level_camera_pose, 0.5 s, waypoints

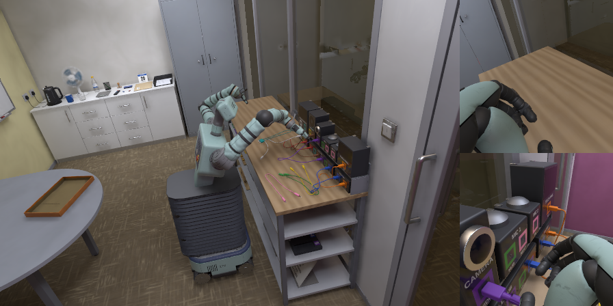R 363 838 1568, 66 74 12, 17 1 -99, 14, tips 14 21 91, 14 58 91, 5 37 63. L 33 771 2103, 52 85 3, 7 0 -100, 15, tips 14 -20 91, 14 -59 92, 6 -36 62. Base. Camera 1013, -7 49 87, 99 13 0
R591710642566574512517501401014t500500500i500500500m500500500 L508693776552585503507500400015t500500500i500500500m500500500 B500500500

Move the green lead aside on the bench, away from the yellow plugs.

R591710642566574512517501401013m500500501 Lm500500499 B492491505
